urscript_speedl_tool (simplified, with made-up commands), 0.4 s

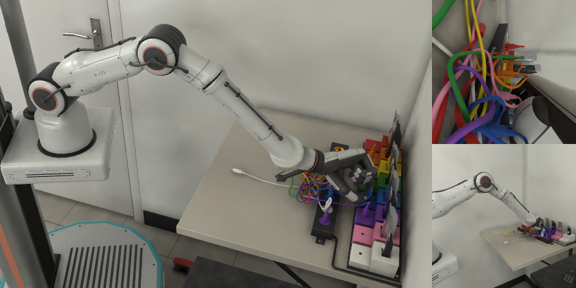R 452 881 921, 68 57 -46, 62 -13 77, 0, tips 21 53 154, 26 79 158, 9 64 89, -14 61 79, -31 59 72. Base. Camera 919, 1 61 79, 100 -2 0

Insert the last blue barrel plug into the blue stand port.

speedl(in_tool([-0.008, 0.002, -0.016, 0.00, 0.00, 0.00]), a=5)
rq_move(233)
set_thumb([-0.011, -0.103, 0.047])
set_index([-0.020, 0.104, 0.049])
set_middle([-0.002, -0.006, 0.026])
set_ring([0.000, -0.012, 0.034])
set_little([0.001, -0.007, 0.019])
set_base([0.000, 0.000, 0.000])
